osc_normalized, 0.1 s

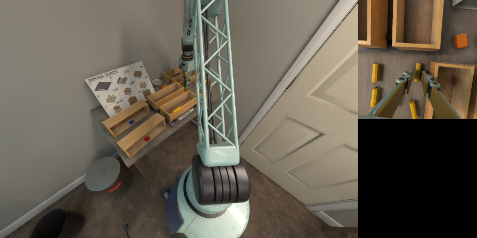R 683 -553 50, -1 0 -100, 100 -9 -1, 29. Base. Camera 36 157 690, 47 -45 -76, -69 -72 0

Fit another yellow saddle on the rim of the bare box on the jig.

[0.000, 0.001, -0.033, 0.000, 0.000, 0.000, 0.67, 0.000, 0.000, 0.000]
